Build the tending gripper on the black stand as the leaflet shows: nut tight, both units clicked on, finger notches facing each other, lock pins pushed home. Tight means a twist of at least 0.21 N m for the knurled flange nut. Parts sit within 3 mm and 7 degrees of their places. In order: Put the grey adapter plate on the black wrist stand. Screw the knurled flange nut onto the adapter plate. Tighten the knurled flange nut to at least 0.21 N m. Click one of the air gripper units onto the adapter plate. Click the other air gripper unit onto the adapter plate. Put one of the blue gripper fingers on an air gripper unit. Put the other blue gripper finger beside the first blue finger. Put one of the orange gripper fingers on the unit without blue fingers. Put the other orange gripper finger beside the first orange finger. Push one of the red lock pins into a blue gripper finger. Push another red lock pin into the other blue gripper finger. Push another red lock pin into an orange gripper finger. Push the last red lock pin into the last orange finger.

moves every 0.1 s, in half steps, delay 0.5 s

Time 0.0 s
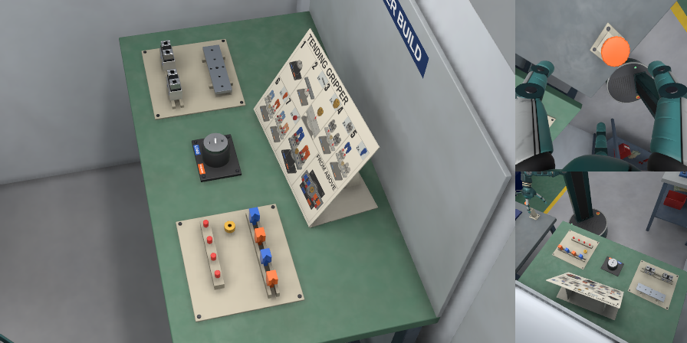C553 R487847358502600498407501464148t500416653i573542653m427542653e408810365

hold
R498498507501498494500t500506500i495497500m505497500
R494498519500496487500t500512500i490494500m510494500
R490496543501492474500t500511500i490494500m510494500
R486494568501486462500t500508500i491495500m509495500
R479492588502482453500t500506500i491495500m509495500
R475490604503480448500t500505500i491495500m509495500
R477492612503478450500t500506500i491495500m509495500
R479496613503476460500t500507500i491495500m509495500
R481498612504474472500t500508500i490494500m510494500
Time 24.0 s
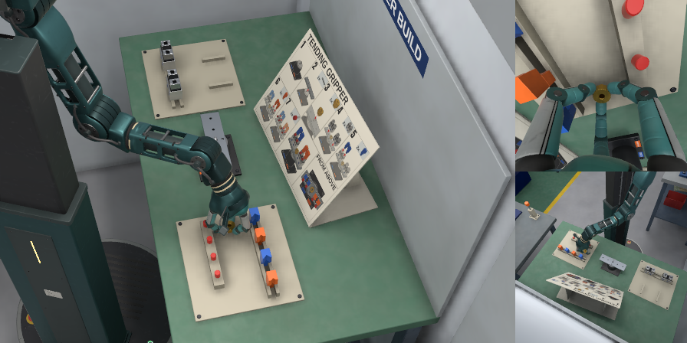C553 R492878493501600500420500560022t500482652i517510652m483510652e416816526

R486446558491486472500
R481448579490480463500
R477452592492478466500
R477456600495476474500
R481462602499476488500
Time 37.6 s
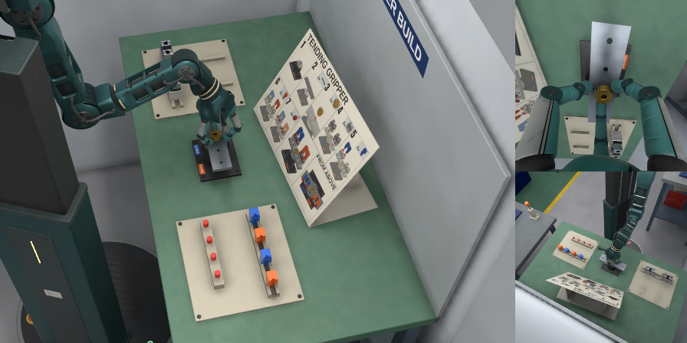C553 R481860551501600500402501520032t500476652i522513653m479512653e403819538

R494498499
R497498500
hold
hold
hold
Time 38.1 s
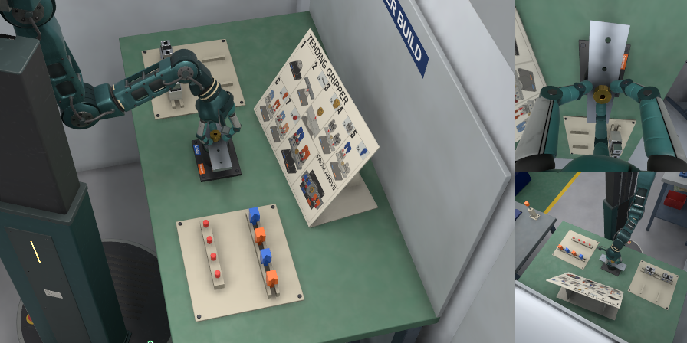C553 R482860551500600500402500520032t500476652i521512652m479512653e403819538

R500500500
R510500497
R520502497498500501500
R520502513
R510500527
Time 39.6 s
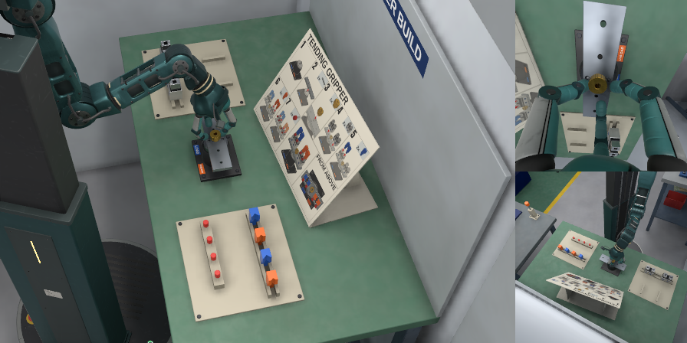C553 R478859554501600500402501520036t500468654i519511652m479512653e399820537

R531502534m510494497
R500502537m508495497
R471498532m502499499
R452500526i493496499m499501501
R453500508i490494498m498501501
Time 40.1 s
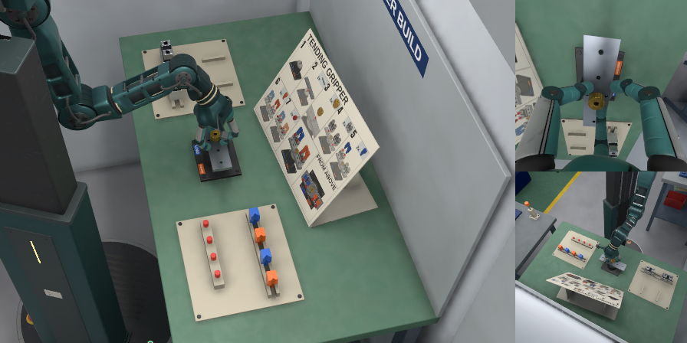C553 R484860549500600500402500520037t500477652i521512652m471516655e406819538

R467500482i493496498
R484504459i499499499
R498504447t500508498i501501500
R513502458t500510498
R530498480t500508498
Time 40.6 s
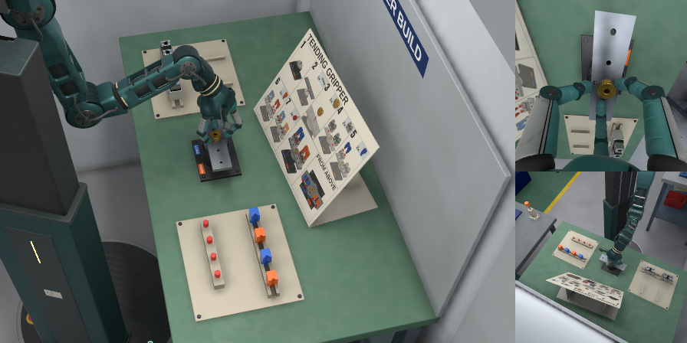C553 R480860555500600500402500520034t500475652i523513653m480512652e402819538

R542498506t500501500
R549500526t500498500m507496498
R532502536m510494497
R500502537m508495497
R471498532m502499500
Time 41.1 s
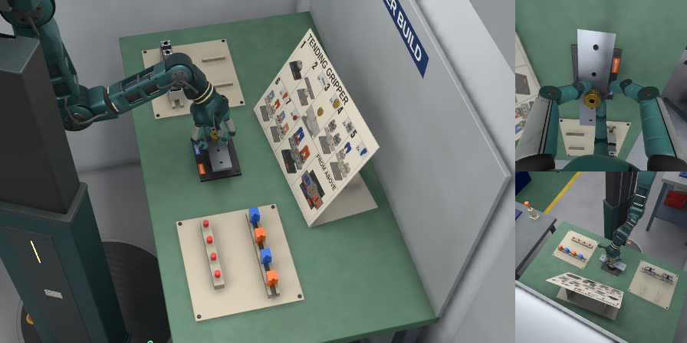C553 R480860547499600500402499520035t500476652i521512652m474515654e402819537

R450500527m499501501
R453500508i491495498
R467502482i494496498
R484504459i498499500
R496504445t500508498i501500500
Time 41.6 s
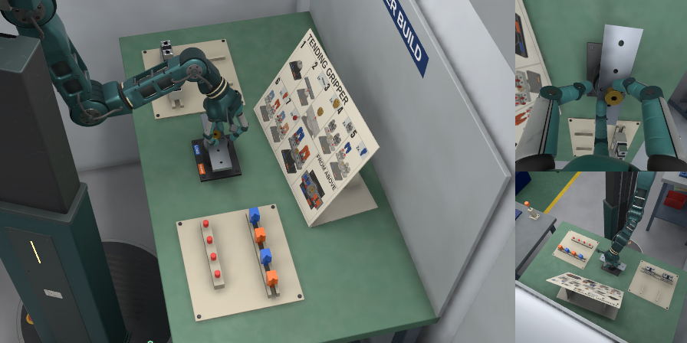C553 R486860553500600499402500520037t500475652i529517654m481511652e406819539

R512504456t500510498
R531498482t500508498
R543498508t500501500m502499499
R549500526t500498500
R531502534m510494496
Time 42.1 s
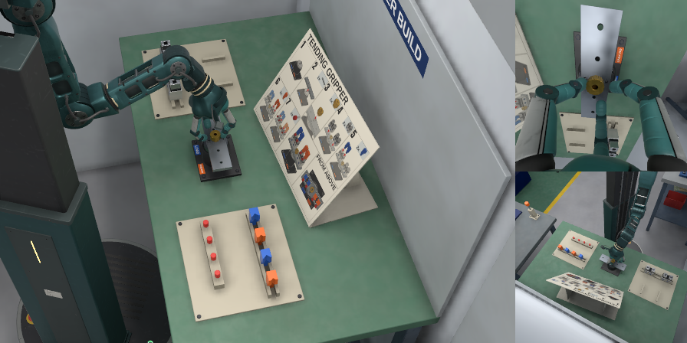C553 R479860551501600500402501520036t500468654i520512652m479512653e399820537

R500502537m508495497
R472498533m502499500
R453500528i494496499m499501501
R453500508i490494498
R467500482i493496498
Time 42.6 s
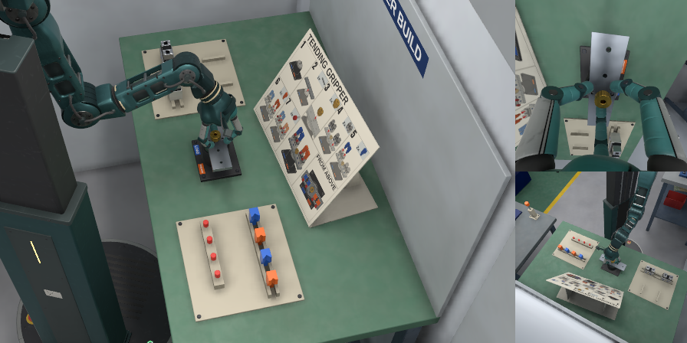C553 R486860551500600500402500520034t500476652i521512652m476514653e407818539

R486502458t500503500i498499499
R498504444t500508498i501501500
R512504456t500510498
R531498482t500507498
R543498508t500501500
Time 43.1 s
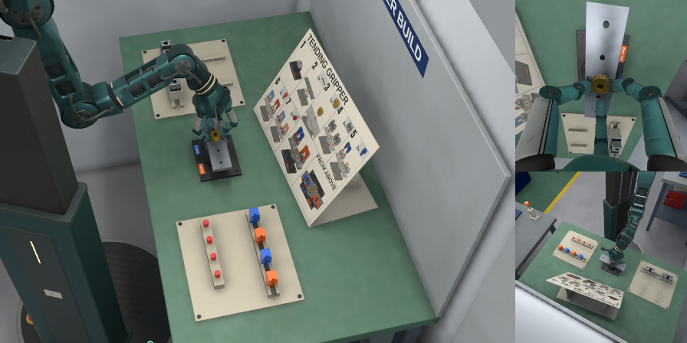C553 R479859555501600500402501520036t500470653i521512653m479512652e400819538

R549500526t500498500m507496498
R531502534m510494497
R500502537m508495497
R471498532m502499500
R450500527i494496499m499501501
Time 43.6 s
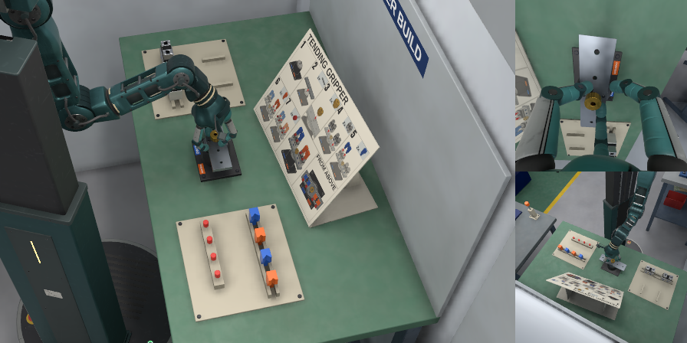C553 R482860548499600500402499520037t500478652i521512652m471517655e404819537

R453500508i490494498
R468500481
R487504460i499499500
R498504447t500508499i501501500
R512502456t500510498
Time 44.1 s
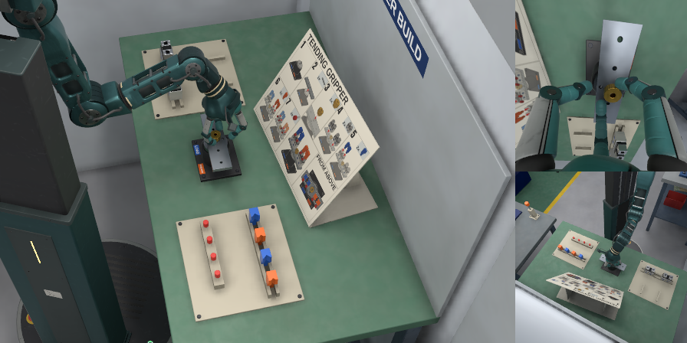C553 R483860554500600500402500520036t500475652i528516654m480511652e404819539

R530498480t500508498
R542498509t500501500m502499499
R549500526t500498501m507496498
R532502533m510494497
R500502537m508495497
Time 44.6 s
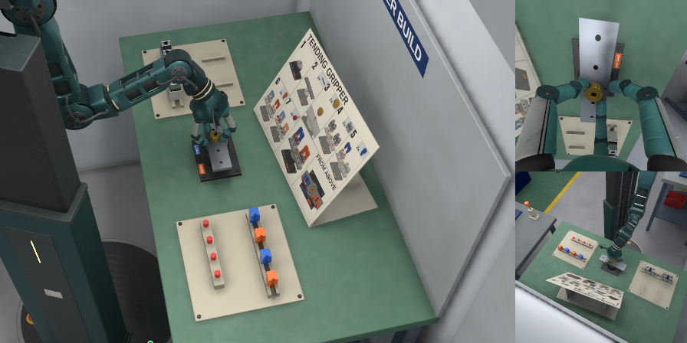C553 R479860547499600500402499520034t500475653i521512653m476514654e400820537

R471498532m501499499
R452500529
R453500508i491495497m498501501
R468502481i493496498
R486504458t500503498i498499499
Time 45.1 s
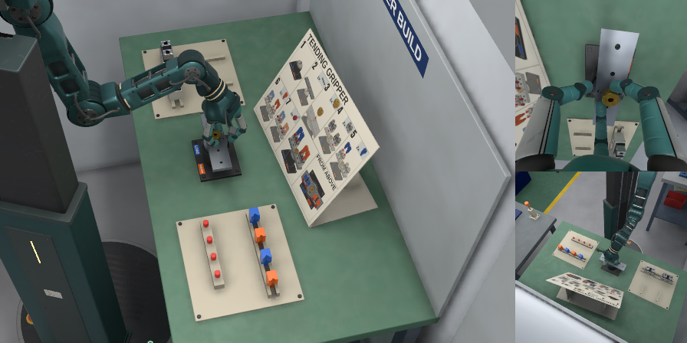C553 R487860552499600499402500520035t500476653i525514654m479512652e407818539

R496504445t500507497i501500500
R512504456t500509497
R530498480t500507498
R543498508t500501500
R549500526t500499501m507496498
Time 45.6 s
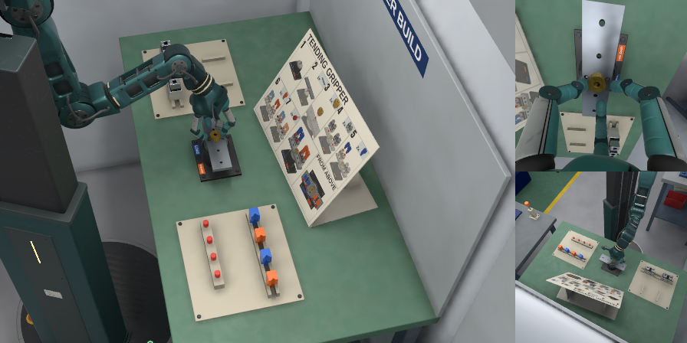C553 R479860554501600500402501520036t500468655i520512652m479512652e399820537

R532502536t500498501m510494497
R502502536m508495497
R474498522m502499499
R457500510i494496499m499501500
R470500497i492495498m498501501
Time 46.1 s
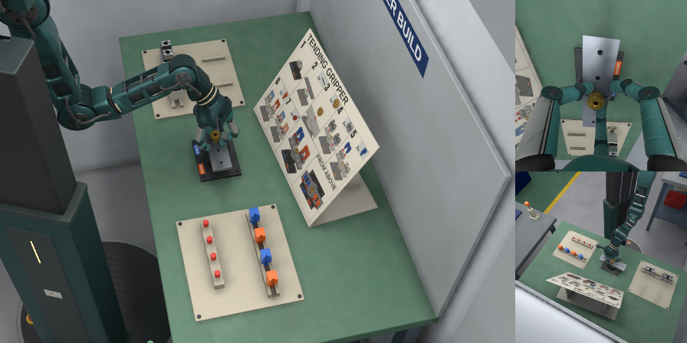C553 R485860550500600500402500520035t500477652i521512652m474515654e406819538

R496500488
R508502487i499499500
R506502491i501501500
hold
hold
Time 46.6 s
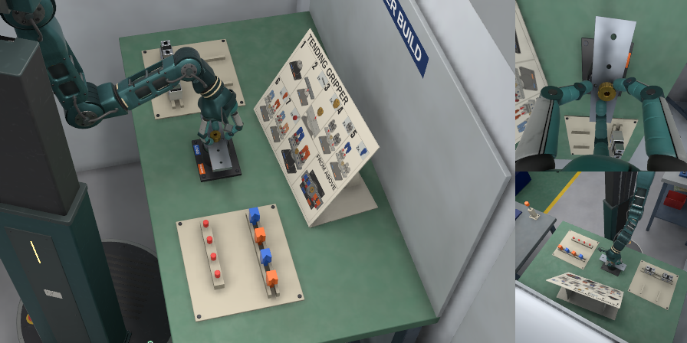C553 R481860553500600500402500520033t500476653i523513653m480512652e403819538

hold
hold
R504502502
R506502501
hold
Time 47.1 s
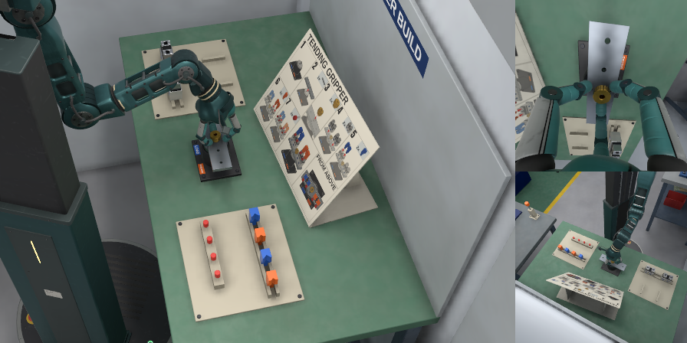C553 R482860551500600500402500520033t500475653i521512652m479512652e403819538

hold
hold
R509498498
R518498497500500497500
R517500512
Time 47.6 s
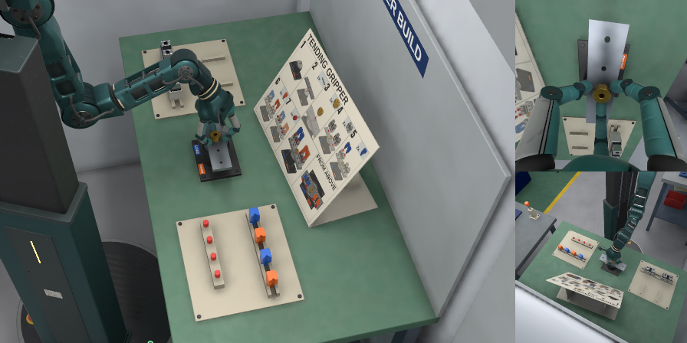C553 R482860551500600500402500520033t500475653i521512652m479512652e403819538

R508500527
R486500531
R466500525i492495498
R461500504i490494498
R468500477i492495498
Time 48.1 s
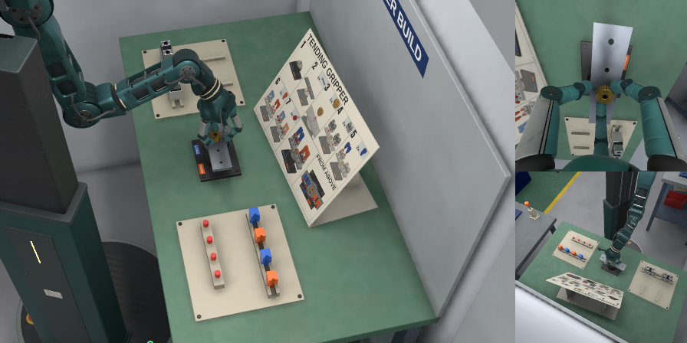C553 R484860551501600500402501521034t500475653i523513652m479512652e405819539

R483502458i498499500
R496504445i501501500
R512502456t500509497
R532498479t500508497
R542498506t500502499
